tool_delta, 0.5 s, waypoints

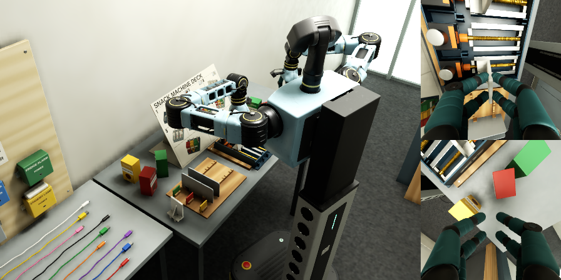R 355 983 1557, 0 100 0, -27 0 96, 16, tips 18 -16 131, 19 16 131, -19 16 131, -19 -16 131. L 133 1027 1321, 11 97 -20, 80 -21 -57, 2, tips 19 8 131, 19 -10 131, -19 -10 130, -19 9 130. Base. Camera 1948, 0 63 78, 100 -1 0

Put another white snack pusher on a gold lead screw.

R500500500500500500501t500499500i500500500m500500500r500499500 L500501505514499502498t500491496i500517491m500514493r500486493 B500500500
